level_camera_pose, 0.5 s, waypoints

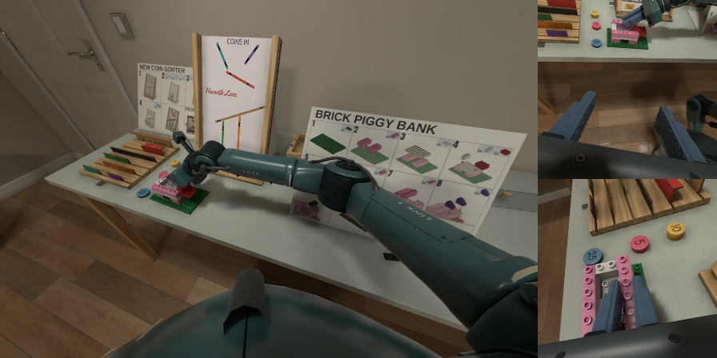R -292 380 416, -74 60 31, 38 0 92, 14. L -487 217 74, 44 64 63, 82 1 -57, 73. Base. Head -5 43. Camera 440, 0 68 73, 100 0 0
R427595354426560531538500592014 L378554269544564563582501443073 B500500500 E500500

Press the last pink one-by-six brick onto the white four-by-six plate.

R427597354426560531538500592000 L378554268 E499500
